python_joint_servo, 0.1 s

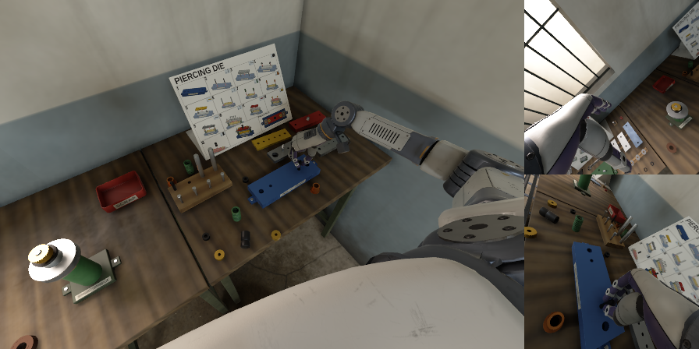R joints 30 60 -40 85 96 -59 -57, 519 -352 913, -1 1 -100, 49 87 1, 1, tips 15 37 124, 24 53 125, 6 53 125, -10 41 60, -21 40 54. L joints -1 87 58 103 92 -110 11, 357 514 1380, 0 0 -100, -100 0 0, 96, tips 15 12 123, 21 -106 124, 4 -106 125, -13 -107 122, -28 -104 102. Torso joints 809. Base. Head -24 53. Camera 117 -30 1512, 55 -24 -80, -41 -91 0
right.servo_j([0.517, 1.051, -0.696, 1.489, 1.680, -1.026, -0.994])
right.gripper.move(0.001)
right.move_thumb(0.015, 0.037, 0.124)
right.move_index(0.024, 0.053, 0.125)
right.move_middle(0.006, 0.053, 0.125)
right.move_ring(-0.010, 0.041, 0.060)
right.move_little(-0.021, 0.040, 0.054)
left.servo_j([-0.013, 1.515, 1.008, 1.793, 1.605, -1.920, 0.186])
left.gripper.move(0.096)
left.move_thumb(0.015, 0.012, 0.123)
left.move_index(0.021, -0.106, 0.124)
left.move_middle(0.004, -0.106, 0.125)
left.move_ring(-0.013, -0.107, 0.122)
left.move_little(-0.028, -0.104, 0.102)
torso.move(0.809)
base.move(0.000, 0.000, 0.000)
head.move(-0.420, 0.929)

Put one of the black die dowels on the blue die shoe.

right.servo_j([0.513, 1.046, -0.698, 1.482, 1.678, -1.021, -1.001])
right.gripper.move(0.000)
right.move_thumb(0.014, 0.042, 0.123)
right.move_index(0.023, 0.051, 0.125)
right.move_middle(0.006, 0.049, 0.123)
right.move_little(-0.021, 0.041, 0.053)
